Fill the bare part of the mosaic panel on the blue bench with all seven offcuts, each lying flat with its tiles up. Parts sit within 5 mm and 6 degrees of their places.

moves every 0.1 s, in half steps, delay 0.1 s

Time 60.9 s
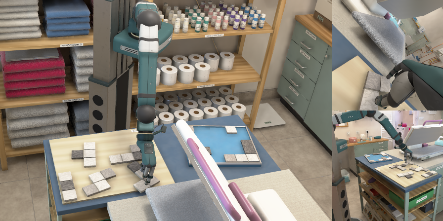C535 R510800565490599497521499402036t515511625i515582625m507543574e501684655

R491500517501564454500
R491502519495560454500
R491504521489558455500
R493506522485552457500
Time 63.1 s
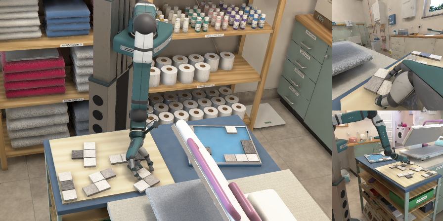C535 R509805573553570453434500425036t515511625i515582625m507543574e498688654

Rt499512500i500488500
Rt499511500i500488500
Rt499511500
R500504502t499502499i500495499
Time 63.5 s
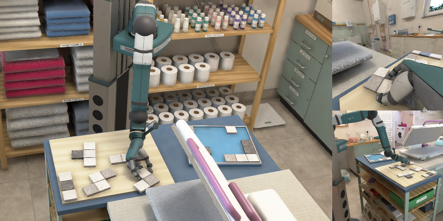C535 R509806573553570452434500425027t516518625i515576626m507543574e498689654

Rt500510497i501488497m500500498
Rt500517496i502481495m500500497
Rt500518496i502480495m500500497
Rt500520496i502479495m500500497
R502494502m500500497
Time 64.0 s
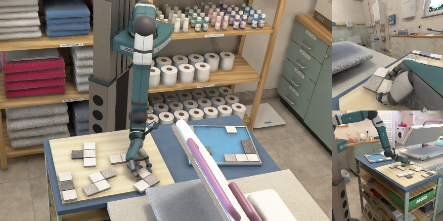C535 R509806573553570452434500425025t516519624i516574625m507543571e498690654

R500484502m500500497
R500466502500500500500m500500497
R495458508
R482468525500504500500t502520496m500500497
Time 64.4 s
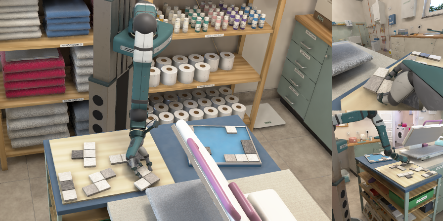C535 R509803574553570453434500425025t515519624i515574625m507543568e498686654

R465486548500506500500
R449494573500510500500
R436498592500512500500m500501498
R430498601500516500500
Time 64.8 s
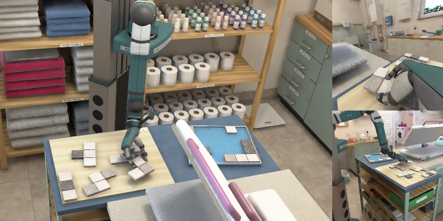C535 R502798584551570450430500428025t515519624i515574625m507543565e494679657

R428500603500516500500
R427500605500518500500
R430502601500520500500
R438502590500518500500
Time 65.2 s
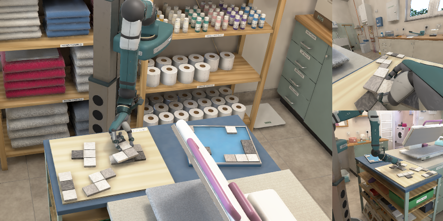C535 R488798603545570445423500436025t515519624i515574625m507544564e484675659

R447504576500516500500
R465514550500512500500
R483526523t503520496m500501499
R493534508
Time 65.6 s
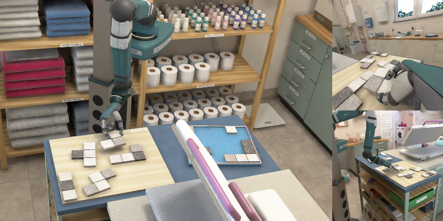C535 R475799621538570440415500447025t515519624i515574625m507544564e475677660

R496532502
R498520500504498504500
R500506500510494507500
R500498498519486513500
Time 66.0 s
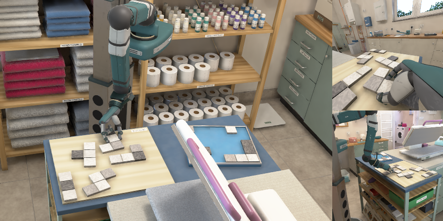C535 R474805623537571440415500447026t516519624i515574625m507545563e474683658

R500496496527480520500
R500496496530474524500
R500496496530470526500
R500496496528466526500
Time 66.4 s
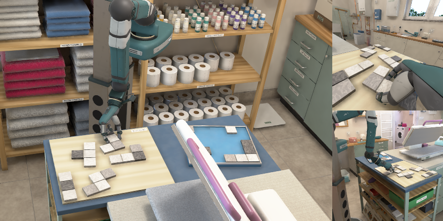C535 R474806623535583456422499438026t517519624i515574625m507545563e475675661

R502498496526464528500
R502498496522466525500
R502498498515474519500
R502500500505490508500t498520495
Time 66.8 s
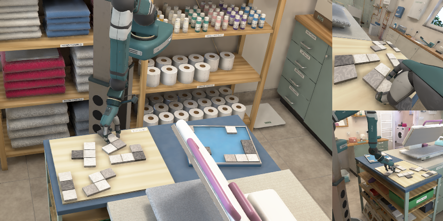C535 R473805623524595482441500420026t519519625i515574625m507545563e477668664

R500500500496510494500
R498500504485530479500
R498498506476542469500
R496482506481532477500
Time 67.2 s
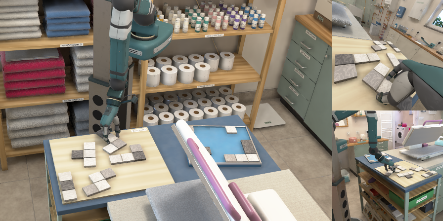C535 R473805623526595480438500421026t516519624i515574625m507545563e476669664

R498464502489514491500
R504464500496502498500
R514474499500496500500
R536486492500490500500
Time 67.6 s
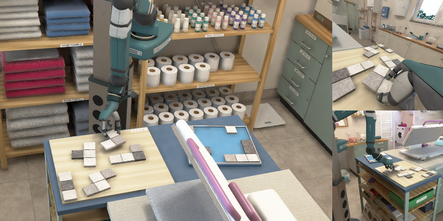C535 R474800624532589467428500431026t515519624i515574625m507545563e476666665

R559494488500484500500
R585498487500478500500
R605496485500474500500
R615498487500472500500
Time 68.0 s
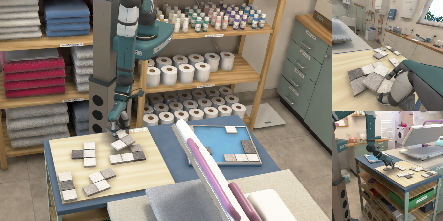C535 R486798621535589471436500423026t515519624i515574625m507545563e484665665

R619498488500470500500
R622498492500470500500
R624498494500472498500t503520496
R624498500500472498500
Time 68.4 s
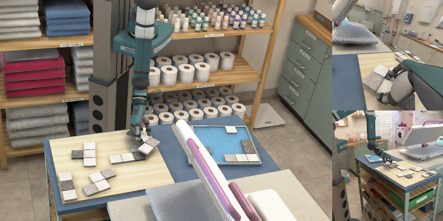C535 R510798619540589479454500411026t515519624i515574625m507545563e499664664

R626498502500470500500
R629500506500470500500
R629500510500472498500
R627500514500472498500
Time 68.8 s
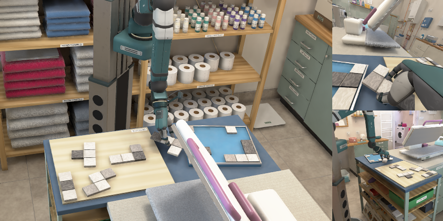C535 R537798620543589489474500403026t516519624i515574625m507545563e515665666

R627500516500472498500
R630500520500474498500
R628500524500474498500
R626500528500474500500
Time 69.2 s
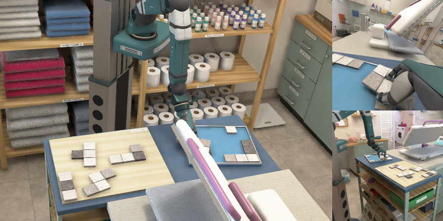C535 R564798623545589498494500400026t516519624i515574625m507545563e530667671

R622500530500476500500
R604500529500480498500
R582500527500484498500
R553498517500490498500
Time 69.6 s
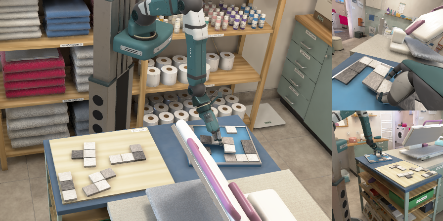C535 R589799629545589506512501401026t516519624i515574625m507545563e541670677

R527498510500494500500
R510498505
hold
R500500500
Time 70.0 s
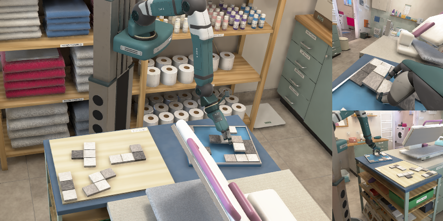C535 R597799632544589508517500401026t516519624i515574625m507545563e545671679

hold
hold
R500498500498498502500
R500498498498496504500
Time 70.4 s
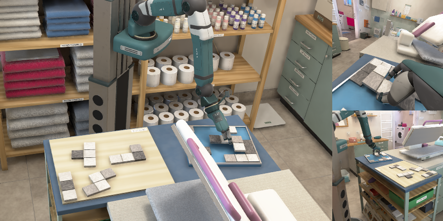C535 R597799632545589508517500401026t516519624i515574625m507545563e545671679

R500498498498494506500
R500500498
R500504500498498502500
R500508500
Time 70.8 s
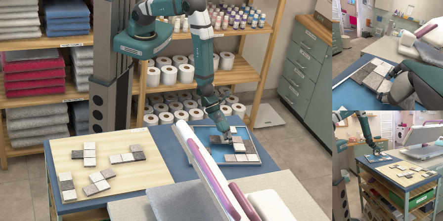C535 R597799631541591509520500402026t516519624i515574625m507545563e545671679

R500512500500500500500
R500516500
R500516500
R500514500
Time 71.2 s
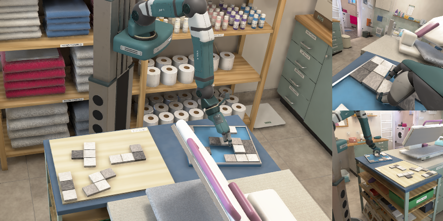C535 R597802631541591509521500402026t516519624i515574625m507545563e546674678

R500508500
R500504500t500515497i501485497
R498502500t500505499i500495499
Rt500499500i500501500
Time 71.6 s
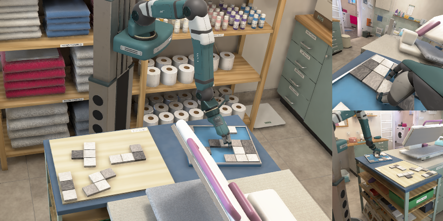C535 R597805631541591509521500402026t516519624i515574625m507545563e546676677

Rt500497500i500503500
Rt500495500i500505500
Rt500495500i501505500m500499505
Rt499497500i500504500m500498507
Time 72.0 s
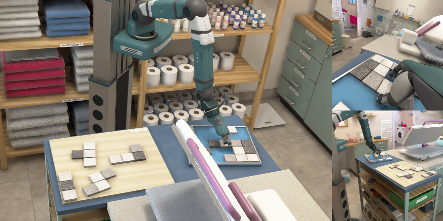C535 R597805631541591508521500402032t516515624i515578625m507545563e546676677

Ri500501500m500499508
Rm500500506
Rm500500505
hold
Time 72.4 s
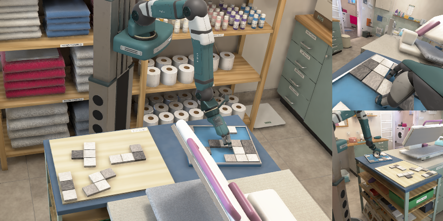C535 R597805631541591509521500402034t516512624i515580625m507544572e546676677

Rt500501500
hold
R500498500
R500492500
R500482500t499498500i500503500
R498474498
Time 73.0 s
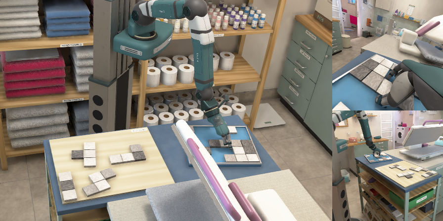C535 R597804631541591509521500402034t516513624i515580625m507543574e546675677

R492470497498498502500i500502500
R471472492492496506500t500499500
R447470483485492509500
R420466477473490512500
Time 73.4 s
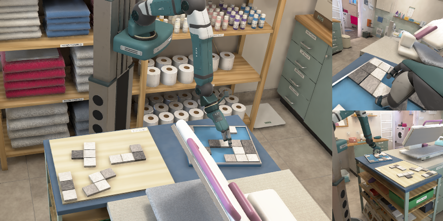C535 R595799631540591507522499402037t515511624i515583625m507543574e543670679

R402464472463488512500
R394464471457492513500
R394470471457496513500
R392478471459502513500
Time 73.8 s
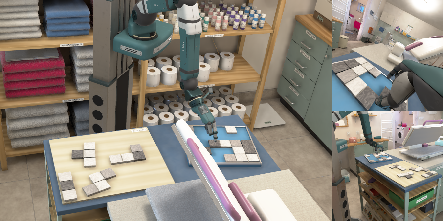C535 R574790624531594485530476408037t515511624i515583625m507543574e534663676

R392484469465506514500
R390492467475510518500
R392498465485512519500
R393506463496512524500
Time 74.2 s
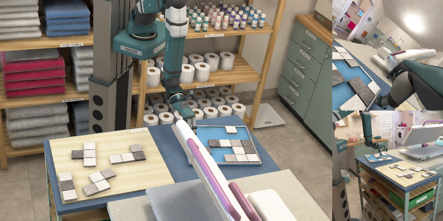C535 R550786617520590461531457416037t515511624i515583625m507543574e523664670

R393514463506510528500
R393522461516508533500
R393526459522504537500
R393532459527498538500
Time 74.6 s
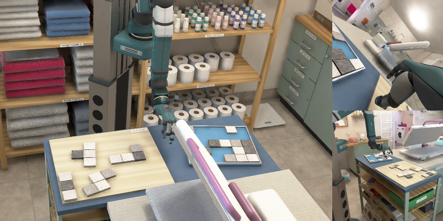C535 R527789609498593463534466412037t515511624i515583625m507543574e511663667

R395538459527492538500
R401540462520490535500
R414536469514488529500
R439526482507492520500
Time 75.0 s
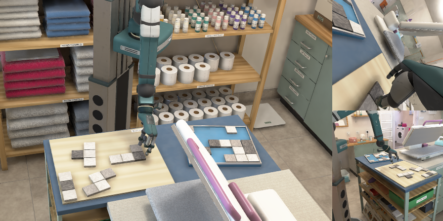C535 R504798601474594479544493410037t515511624i515583625m507543574e500665664

R467514490503496510500
R486504497
hold
hold
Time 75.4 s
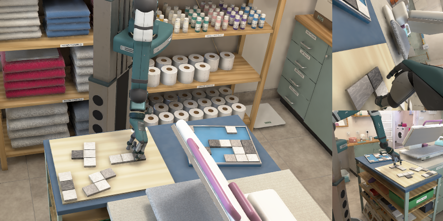C535 R496801598465592482548500412037t515511624i515583625m507543574e496669662

hold
R500504500
R500508498
R500516498
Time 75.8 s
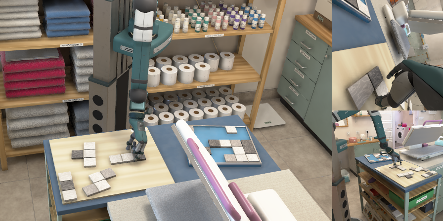C535 R495802598465592481548500412037t515511624i515583625m507543574e496669662

R500520500t500501500i500499500
R500518502t500506500i500494500m500500499
R500512502t500505500i500495500m499500500
Rt500511500i500488500
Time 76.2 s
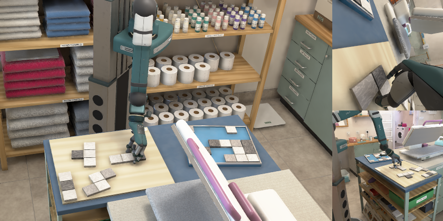C535 R495805598465592482548500412035t515512624i515581625m507543574e496672660

Rt501511500i501488500m500500501
Rt501511500i501489500
R500504500t501502499i501496499
Rt502509498i502489498m500500497
Rt502517496i503482496
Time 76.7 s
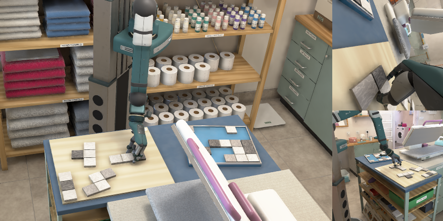C535 R495805598465592481548500412027t514517625i514576626m506543574e496672660

Rt502519496i503481496m500500497
Rt502520496i503479495m500500497
R498504502502504496500i503478495m500500497
R498502500505510492500m500500497
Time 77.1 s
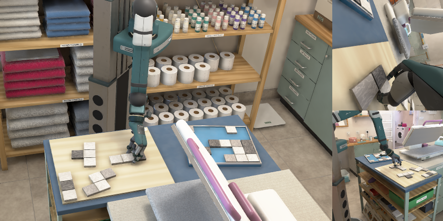C535 R495805597466592481547500412025t514519624i515575625m506543570e496672660

R494502498509520483500m500500497
R492502497510532475500
R488502497512542469500m500500497
R484502495510546467500
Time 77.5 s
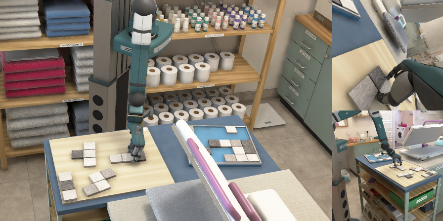C535 R495805597477597492530499405025t514519624i516575625m506543567e495672660

R482502497506550466500i501480495m500500497
R482504499504552464500
R484504501500552464500t506519496m500501498
R484504503496552464500
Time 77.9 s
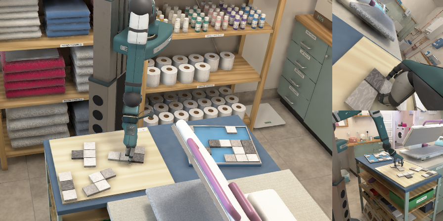C535 R494805597502600499494499400025t511519624i516574625m506543564e492672660

R486504505494550464500
R486504507490548465500
R488506507486546467500t509519497m500501500
R491506509484542467500
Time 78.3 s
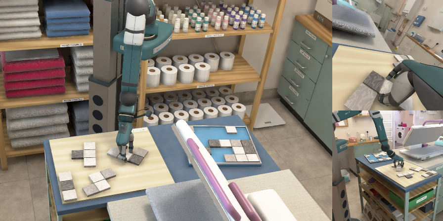C535 R492805597525596488459500409025t511519624i515574625m506544563e490672660

R493508508480538469500
R493508508478534471500
R495508508476530471500
R494508506476528473500
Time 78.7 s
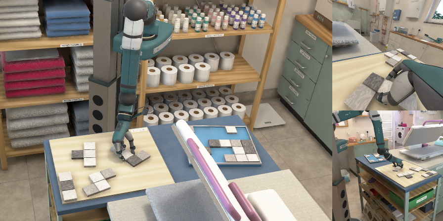C535 R491805598540585466436500423026t516519624i515574625m506545563e488676659

R494508506476522475500
R495508508479518479500t502520495i502481496
R496506506487512487500
R498504502
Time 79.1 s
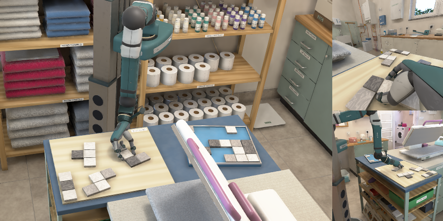C535 R491806599546571447425499434026t517518624i516574625m506545563e487683656

R500500498513492509500
R500496496525480522500
R502486496523480523500t500520496
R502474496517484517500
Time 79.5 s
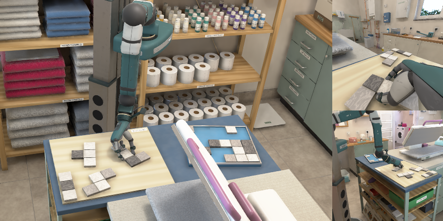C535 R490806599543580459431499428026t517518624i515573625m506545563e487680657

R504462498
R508460501502496502500
R523472509500496500500
R545488517500492500500
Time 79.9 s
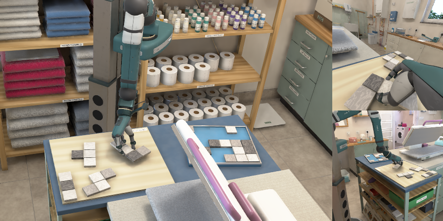C535 R491799599540585465435500424026t516518624i515574625m506545563e488671661

R574496527500484500500
R599498538500480500500
R613498543500476498500
R619498544500474498500
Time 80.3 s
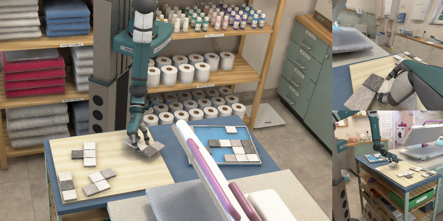C535 R509798606544585471446500416026t516518624i515574625m506545563e496669662

R621498546500474498500
R621498546500472498500
R623498546500472498500
R623500546500472498500
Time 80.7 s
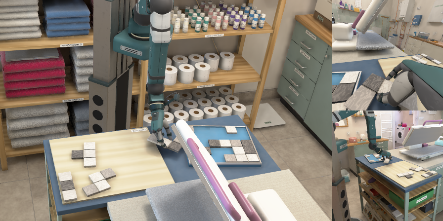C535 R534798616550584480463500407026t516518624i515574625m506545563e511668664

R625500546500472498500
R625500548500472498500
R625500548500472498500
R623500548500472498500
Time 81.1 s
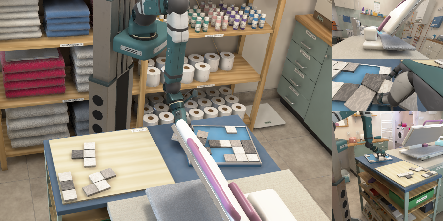C535 R560798626554584491484500401026t516518624i515574625m506545563e527668669

R623500548500474498500
R623502548502474498500
R623502548500474498500
R619500546500476498500
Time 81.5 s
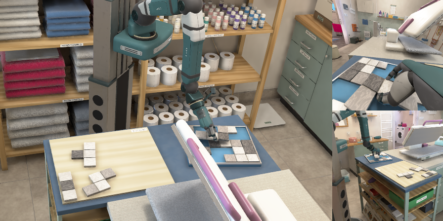C535 R586799636555583502504500400026t516518624i515574625m506545563e540670676

R605500539500480498500
R582500533500484498500
R554500523500490498500
R529498512
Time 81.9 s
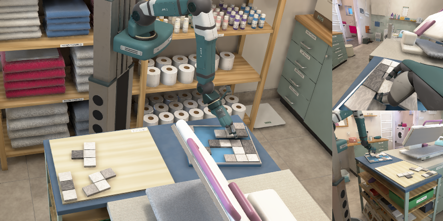C535 R604799643555583509517500401026t516518624i515574625m506545563e550673683

R510498505
Rt501520496
R502498502500500500500
hold
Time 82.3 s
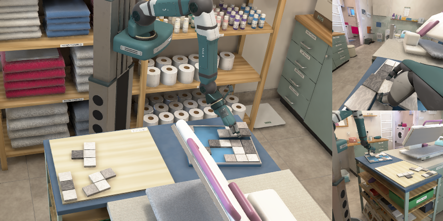C535 R608799645555583510519500402026t515519624i515574625m506545563e552673684

hold
hold
R498500500502502496500
R496500498502506494500
R496502498502504494500
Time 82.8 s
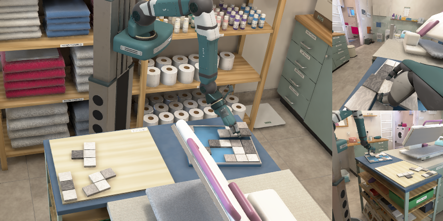C535 R608799645556582510519500402026t515519624i515574625m506545563e552673684

R498504500502504496500
R500508500
R500512500
R500510500
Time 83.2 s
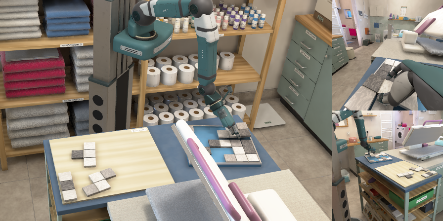C535 R608800645559580509515500401026t514519624i515574625m506545563e552675684

R500508500t502515497i502485497
Rt501505499i501495499
Rt500499500i500501500
Rt500497500i500503500
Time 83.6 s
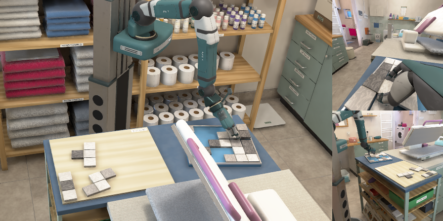C535 R608802645559580509515500401026t515519624i515574625m506545563e553677683

Rt500495500i500504500
Rt500493500i500505500m500499505
Rt500494500i500504500m500500506
Rt500495500i500503500m500500506
